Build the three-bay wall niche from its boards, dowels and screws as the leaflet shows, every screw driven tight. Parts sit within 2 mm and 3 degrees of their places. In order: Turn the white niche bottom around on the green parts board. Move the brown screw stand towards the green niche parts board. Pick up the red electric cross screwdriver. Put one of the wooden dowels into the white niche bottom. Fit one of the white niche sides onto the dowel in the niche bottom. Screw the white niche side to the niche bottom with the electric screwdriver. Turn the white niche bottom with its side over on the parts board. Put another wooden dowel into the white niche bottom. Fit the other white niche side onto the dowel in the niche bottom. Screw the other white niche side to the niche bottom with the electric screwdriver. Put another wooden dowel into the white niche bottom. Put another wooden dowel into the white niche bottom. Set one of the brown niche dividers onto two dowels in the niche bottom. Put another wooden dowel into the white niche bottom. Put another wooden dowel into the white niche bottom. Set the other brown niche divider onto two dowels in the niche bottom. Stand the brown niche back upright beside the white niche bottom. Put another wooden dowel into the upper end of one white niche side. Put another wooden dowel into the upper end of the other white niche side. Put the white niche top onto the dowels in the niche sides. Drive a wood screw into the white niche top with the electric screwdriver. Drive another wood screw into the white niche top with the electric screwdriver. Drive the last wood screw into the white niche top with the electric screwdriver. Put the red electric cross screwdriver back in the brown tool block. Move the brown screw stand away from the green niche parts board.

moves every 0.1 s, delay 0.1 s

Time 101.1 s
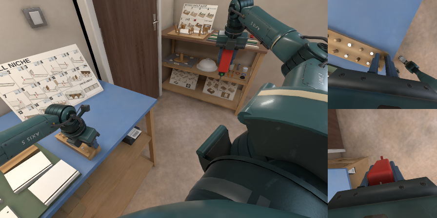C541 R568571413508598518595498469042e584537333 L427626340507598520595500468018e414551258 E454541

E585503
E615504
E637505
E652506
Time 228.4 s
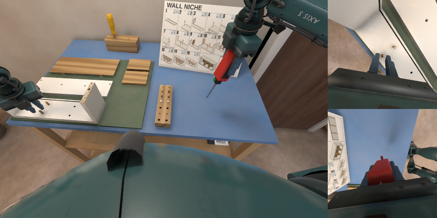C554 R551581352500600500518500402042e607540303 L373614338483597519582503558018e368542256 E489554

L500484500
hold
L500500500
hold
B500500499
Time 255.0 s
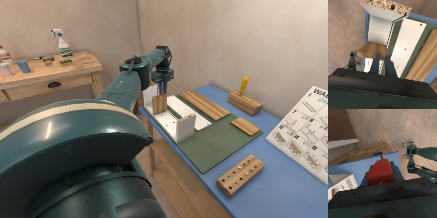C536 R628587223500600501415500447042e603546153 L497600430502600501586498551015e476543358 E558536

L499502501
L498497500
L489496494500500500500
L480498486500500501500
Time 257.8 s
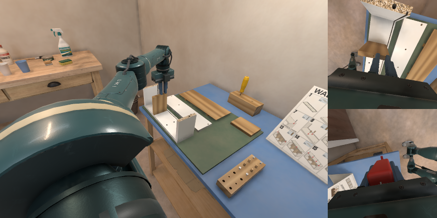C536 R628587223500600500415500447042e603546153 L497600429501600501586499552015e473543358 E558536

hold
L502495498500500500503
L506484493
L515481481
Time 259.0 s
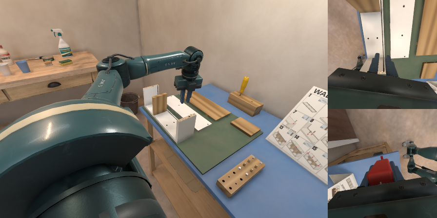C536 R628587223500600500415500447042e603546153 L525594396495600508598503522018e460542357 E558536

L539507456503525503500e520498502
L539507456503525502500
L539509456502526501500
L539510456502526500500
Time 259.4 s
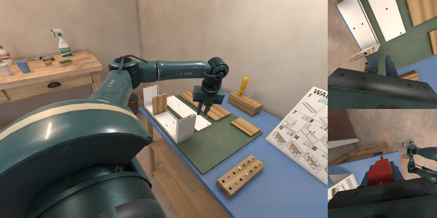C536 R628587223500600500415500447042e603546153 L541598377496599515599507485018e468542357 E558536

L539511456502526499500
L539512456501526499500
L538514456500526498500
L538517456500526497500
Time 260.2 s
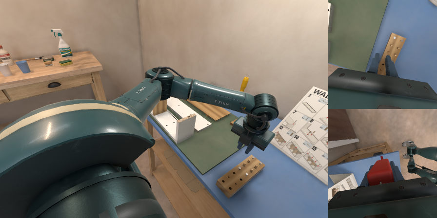C536 R628587223500600500415500447042e603546153 L576613336515598513558502419018e497550352 E558536

L518531479499507498500
L509524489
L503512496
L501502500
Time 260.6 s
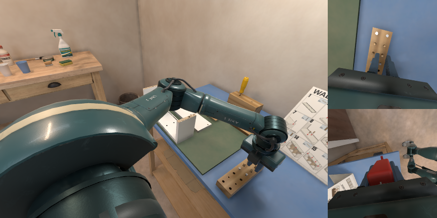C536 R628587223500600500415500447042e603546153 L581623330517598511553500415018e502555349 E558536

hold
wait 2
L499506500
L498512500
L499513499
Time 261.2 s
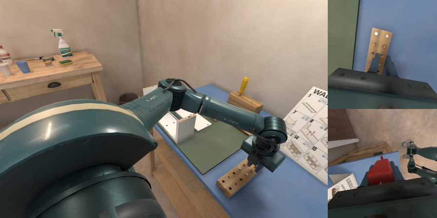C536 R628587223500600500415500447042e603546153 L581624330517598511553500415018e502556349 E558536

L500511499
L500506500
hold
hold
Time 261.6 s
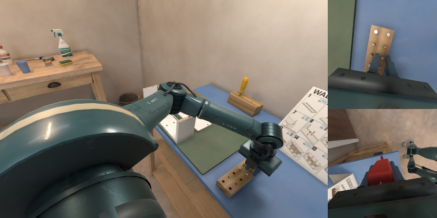C536 R628587223500600500415500447042e603546153 L581628330517598511553500415018e502558349 E558536

hold
L500500500500500499481
hold
hold
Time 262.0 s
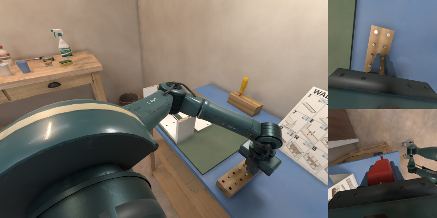C536 R628587223500600500415500447042e603546153 L581628330518598511553500415007e502558349 E558536

hold
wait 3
L500498500
L500495500
L500488500
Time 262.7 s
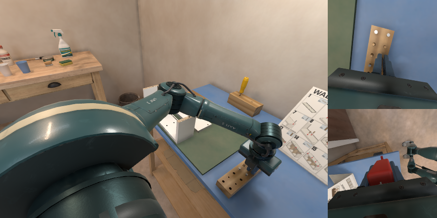C536 R628587223500600500415500447042e603546153 L581628330518598511553499415006e502558349 E558536

L499481504500497500500
L499477520500490500500
L497478539500484501500
L493481552500481500500
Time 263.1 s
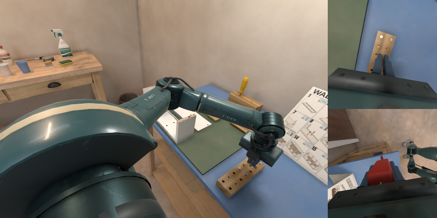C536 R628587223500600500415500447042e603546153 L581620336517598513561500421006e501555350 E558536

L489486559500480500500
L483490561501480500500e484491507
L478492561501480500500e483491507
L473494558500480500500
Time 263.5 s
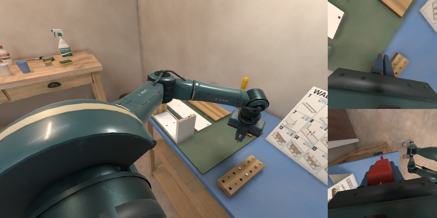C536 R628587223500600500415500447042e603546153 L574613364512598518584500445006e493550354 E558536

L468495555500479500500
L462497551501479500500
L457499548501479500500
L452501542500479500500
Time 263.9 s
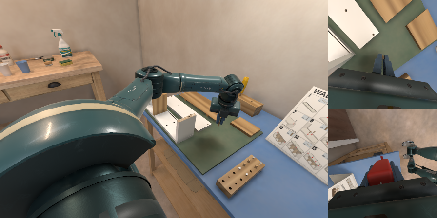C536 R628587223500600500415500447042e603546153 L558612387506598520596500474006e483549356 E558536

L448502537500478500500
L443504530500478500500
L441506524500479500500
L440509517500479500500
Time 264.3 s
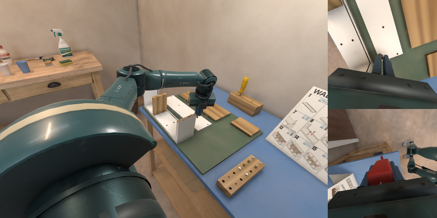C536 R628587223500600500415500447042e603546153 L538613399500598521600499502006e472548357 E558536

L441512511500478500500
L451516505500480500500
L465517501500484501500
L482512499500490501500
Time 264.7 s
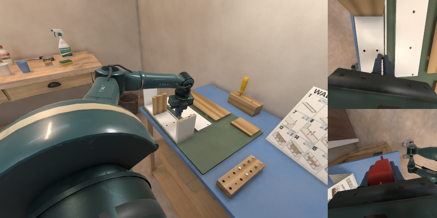C536 R628587223500600500415500447042e603546153 L515619404494598520595499532006e456548356 E558536

L494504500
hold
hold
L501505500
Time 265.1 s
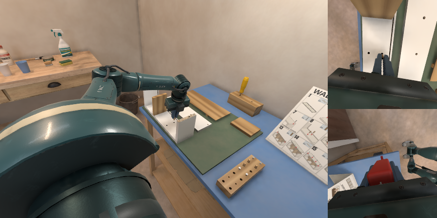C536 R628587223500600500415500447042e603546153 L512621404492598520593500538006e454548355 E558536

L500509500
L500511501501500500500
L500509501
L500508500
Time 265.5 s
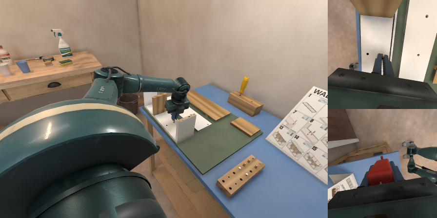C536 R628587223500600500415500447042e603546153 L512625404492598520593499538006e455549355 E558536

L500507500
L500509500
L500512500e505501501
L500514500
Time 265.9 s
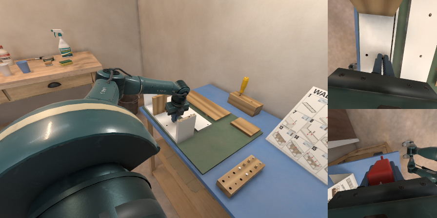C536 R628587223500600500415500447042e603546153 L512627404492598521593499538006e455550356 E558536

L500513500
L500507500
L500501500
L500500500
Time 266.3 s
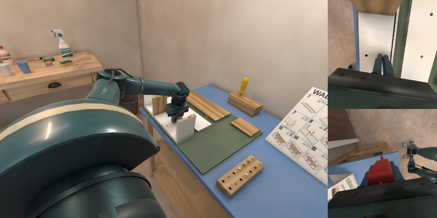C536 R628588223500600500415500447042e603546153 L512629404492597521593499538006e456550356 E558536

hold
hold
hold
L500499500500500500512
hold
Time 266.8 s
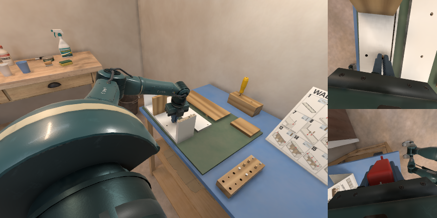C536 R628587223500600500415500447042e603546153 L512628404492598521593499538007e456550355 E558536

L500500500
hold
L501493500500502500500
L504481500500504500500
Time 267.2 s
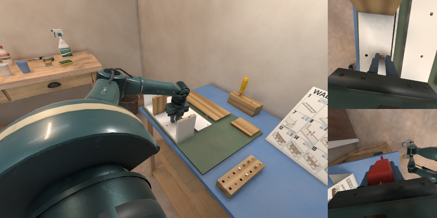C536 R628587223500600500415500447042e603546153 L512627404492598521593499537018e455550355 E558536

L516474501500509500500
L535475501500516500500
L550481498499520501500
L556485493499521501500
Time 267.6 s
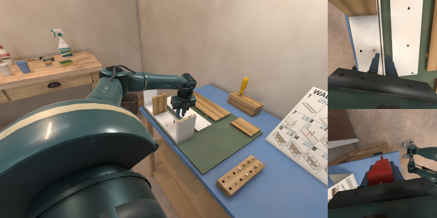C536 R628587223500600500415500447042e603546153 L523618404496598522598499520018e459549356 E558536

L556489486500521500500
L555492480500522500500
L552494474500522500500e533497499
L550496467500521500500
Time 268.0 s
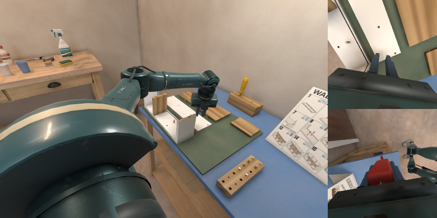C536 R628587223500600500415500447042e603546153 L547614397502598521599500488018e475550357 E558536

L545498462500521500500
L540499457500521500500
L534500453500521499500
L530502449499520500500
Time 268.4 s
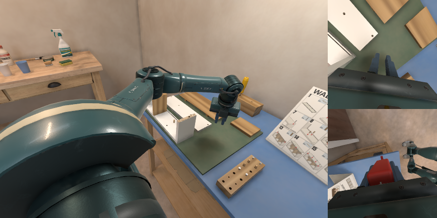C536 R628587223500600500415500447042e603546153 L565613380508598520591501458018e486549355 E558536

L524504446499520500500
L520506444499519500500
L514508444500519500500
L510510444500519500500
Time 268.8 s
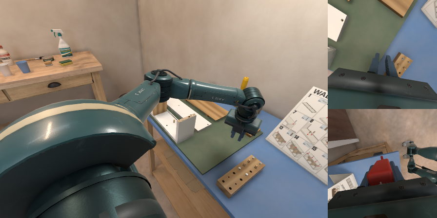C536 R628587223500600500415500447042e603546153 L575614356514598516575500433018e492551354 E558536

L506513450499518500500
L503516463499516500500e506505497
L500514477499512500500
hold
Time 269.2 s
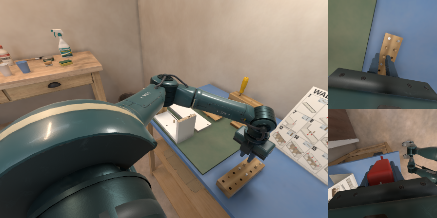C536 R628587223500600500415500447042e603546153 L577621336517598511554500416018e497554352 E558536

L499501498
L500500501500500500500
hold
L500504501
L500512501
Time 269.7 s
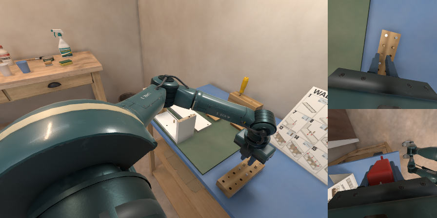C536 R628587223500600500415500447042e603546153 L577621336517598511553500415018e497554352 E558536

L500516501
L500515501
L500511501
hold
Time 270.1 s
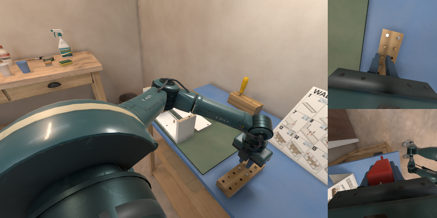C536 R628587223500600500415500447042e603546153 L577628337517598511553500415018e497557351 E558536

hold
hold
L500500500500500500482
hold
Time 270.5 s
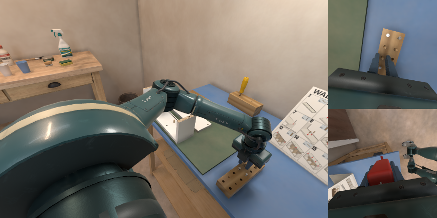C536 R628587223500600500415500447042e603546153 L577628337517598511553500415018e497557351 E558536

hold
hold
hold
hold
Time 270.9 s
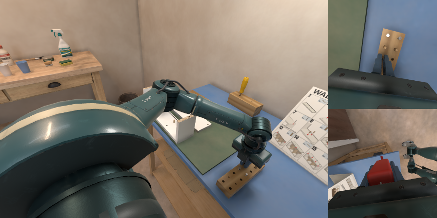C536 R628587223500600500415500447042e603546153 L577628337517598511553500415006e497557351 E558536

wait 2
L500499500
L500497500
L500491500500499500500
L500482501
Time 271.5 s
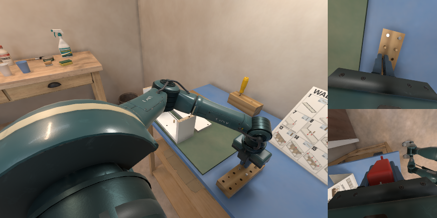C536 R628587223500600500415500447042e603546153 L577628337517598511553500415006e497557351 E558536

L499473510500493500500
L496467525500484500500
L492467541500478500500
L487473552500476500500
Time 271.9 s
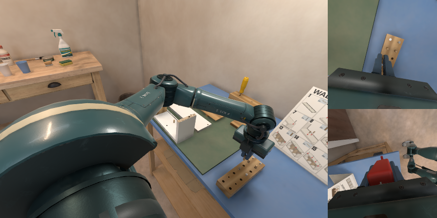C536 R628587223500600500415500447042e603546153 L577617342516598513562500422006e495552353 E558536

L481479558500474500500
L475484559500473500500
L470488556501473500500e479491505
L463491553501473500500e477492505
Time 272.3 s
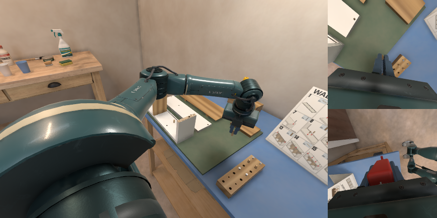C536 R628587223500600500415500447042e603546153 L569607365510598517587500451006e488548355 E558536

L457495548501473500500e475494505
L452498544500472500500
L447500537500471500500
L443503530500472501500
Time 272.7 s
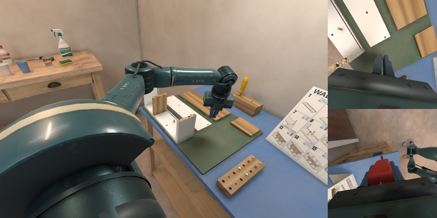C536 R628587223500600500415500447042e603546153 L551605387502598521600500490006e477545357 E558536

L440507523500473501500
L439511517500473500500
L438516510501473500500
L439520503500474500500
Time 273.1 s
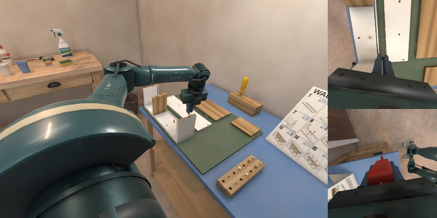C536 R628587223500600500415500447042e603546153 L522608398493598519593500537006e456545356 E558536

L448525499500476500500
L463528497500479500500
L480523497500486501500
L492511499
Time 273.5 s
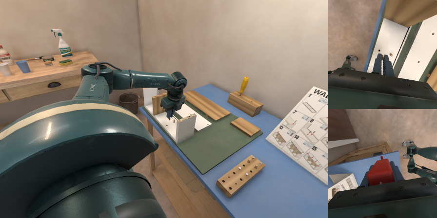C536 R628587223500600500415500447042e603546153 L503619398487598516576500565006e447546354 E558536

hold
L500500500
hold
L500502500
L500506500499500500500
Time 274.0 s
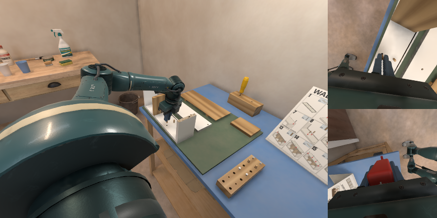C536 R628587223500600500415500447042e603546153 L502621398486598516574500567006e447546354 E558536

L500509500498500500500
L500510501498500499500
L500509501
L500507500
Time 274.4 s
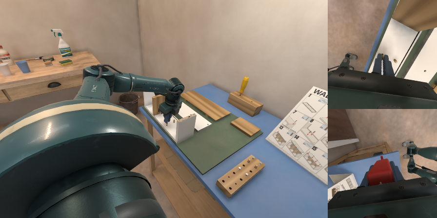C536 R628587223500600500415500447042e603546153 L502624398486598513574501567006e448547354 E558536

L500506500
L500507500
L500509500
L500512499
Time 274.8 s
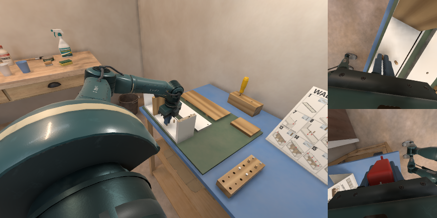C536 R628587223500600500415500447042e603546153 L502627398487598514574501567006e449548354 E558536

L500514499
L500514500
R500499501 L500509500
L500502500
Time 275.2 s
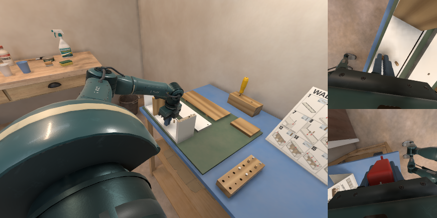C536 R628587223500600501415500447042e603546154 L502629399487598514574500567006e450549355 E558536

L500499500
L500499499
hold
hold
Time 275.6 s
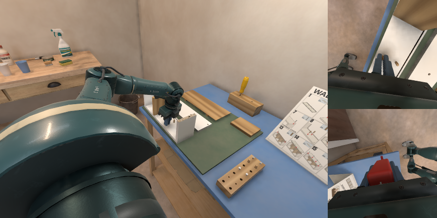C536 R628587223500600500415500447042e603546153 L502628398487598514574501567006e449548354 E558536

L500498500
L500499501499500501512
hold
L500499500500500500500
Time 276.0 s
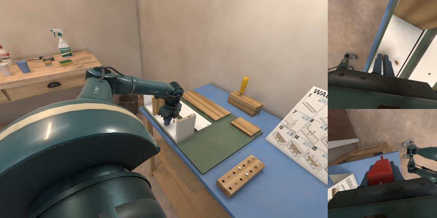C536 R628587223500600500415500447042e603546153 L502628398486598513574502567006e450548354 E558536

hold
hold
hold
L499496500
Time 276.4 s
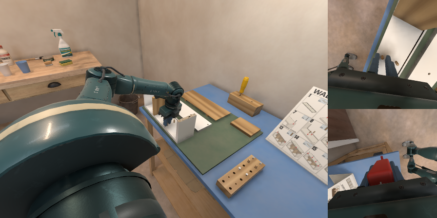C536 R628587223500600500415500447042e603546153 L502628398486598513574501567018e449548354 E558536

L499484500
L500471499
L500461499
L500455500
